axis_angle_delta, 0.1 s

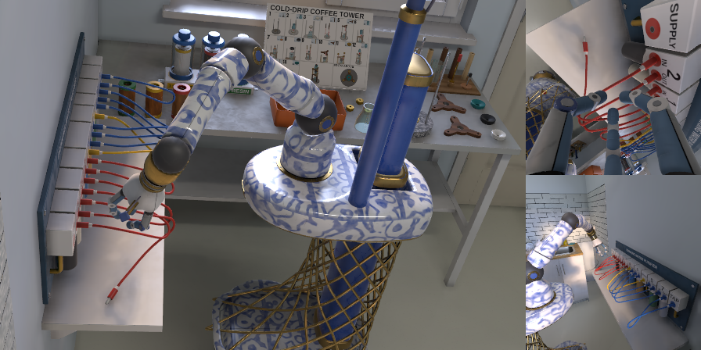R 533 325 221, 33 -28 -90, 48 -77 42, 22, tips 0 -19 147, 16 9 146, -18 10 147. Base. Camera 508 1519 1253, -17 -79 -59, -98 11 14

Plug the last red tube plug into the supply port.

position: -3.4 5.2 0.0; rotation: -0.43 0.89 0.16 11.1; gripper: 2.2; thumb: 0.0 0.0 0.0; index: 0.0 0.0 0.0; middle: 0.0 0.0 0.0
base: 0.0 0.0 0.0
